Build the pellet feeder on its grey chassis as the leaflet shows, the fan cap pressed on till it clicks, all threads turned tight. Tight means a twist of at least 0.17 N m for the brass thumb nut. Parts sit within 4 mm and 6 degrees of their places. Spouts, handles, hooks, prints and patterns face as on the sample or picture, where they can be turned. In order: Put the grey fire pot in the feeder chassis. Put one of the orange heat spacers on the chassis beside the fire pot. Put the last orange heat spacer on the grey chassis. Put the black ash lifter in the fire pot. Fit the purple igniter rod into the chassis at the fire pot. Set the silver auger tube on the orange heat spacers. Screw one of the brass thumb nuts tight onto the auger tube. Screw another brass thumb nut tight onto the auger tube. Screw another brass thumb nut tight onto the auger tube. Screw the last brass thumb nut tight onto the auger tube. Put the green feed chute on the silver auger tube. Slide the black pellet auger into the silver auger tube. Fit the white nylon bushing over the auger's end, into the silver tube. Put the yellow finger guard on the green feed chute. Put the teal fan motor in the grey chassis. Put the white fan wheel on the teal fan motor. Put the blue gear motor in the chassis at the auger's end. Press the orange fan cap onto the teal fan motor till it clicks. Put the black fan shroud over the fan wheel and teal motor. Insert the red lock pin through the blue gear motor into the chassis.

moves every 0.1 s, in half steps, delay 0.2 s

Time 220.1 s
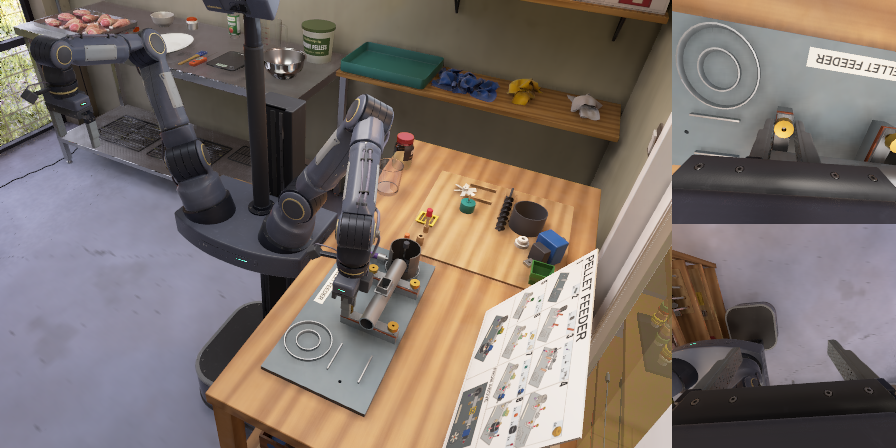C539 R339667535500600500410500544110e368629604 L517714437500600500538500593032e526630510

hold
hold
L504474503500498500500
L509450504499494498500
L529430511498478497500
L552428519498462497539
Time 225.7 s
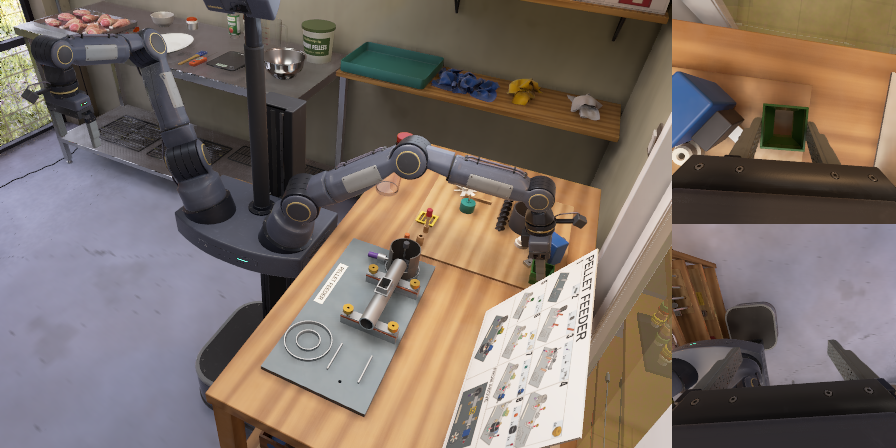C539 R339667535500600500410500544110e368629604 L644714476529595488461500408055e555655512

L418452480499468507500e443434497
L397464475499460507500e432428497
L386474472499454507500e426430495
L382476470499452507500
L383476472501452506500
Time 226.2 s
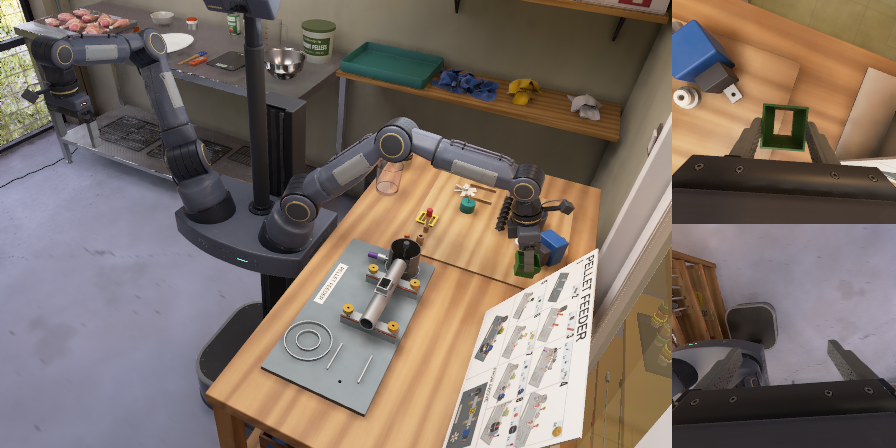C539 R339667535500600500410500544110e368629604 L627703472527596494484499401055e544643511

L384478473501452506500
L386476472500452504500
L389476473502454503500
L386476472502454503500
L386476472503452501500
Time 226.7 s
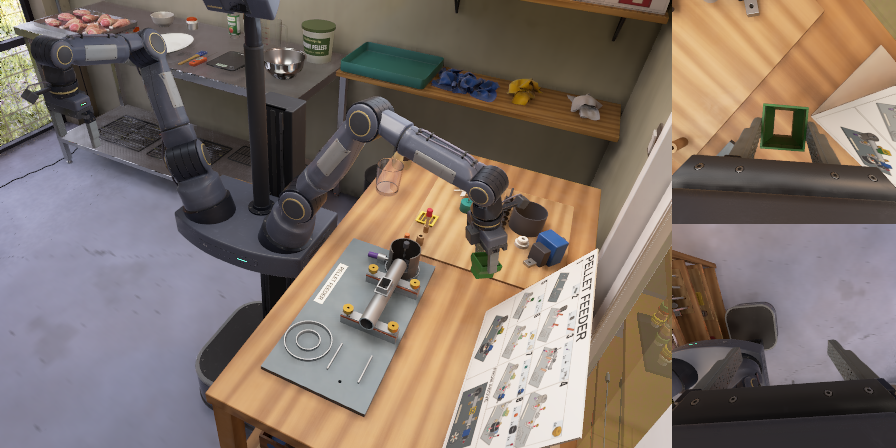C539 R339667535500600500410500544110e368629604 L598698464523597505526499404055e526630510

L385476471502450499500
L386476472503452498500
L386476472503452498500
L386478472503452498500
L386482472504452495500
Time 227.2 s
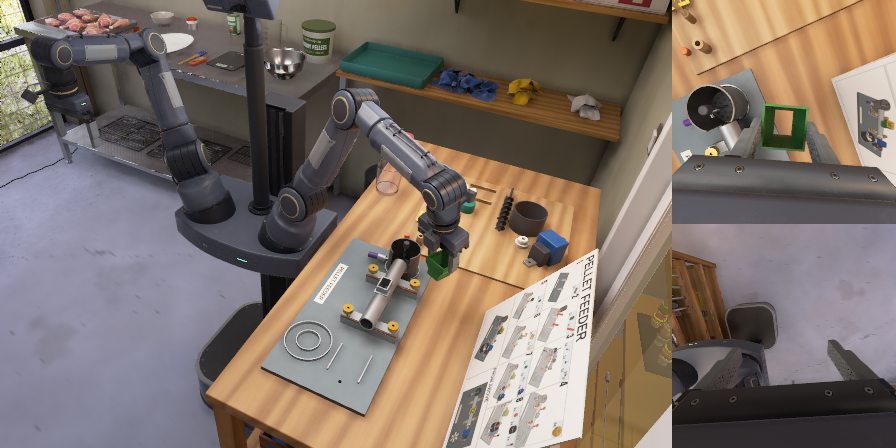C539 R339667535500600500410500544110e368629604 L569692457519597517563501422055e517625513

L386486472504452495500
L403496479504460495500
L431508484503470496500
L461512492503482496500
L485508497
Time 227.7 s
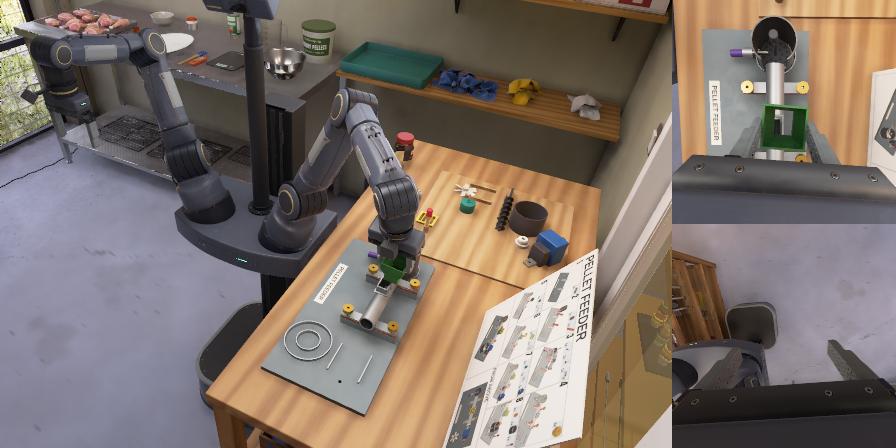C539 R339667535500600500410500544110e368629604 L542689450515595526588500452055e517625511

hold
hold
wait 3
L504498503
hold
hold
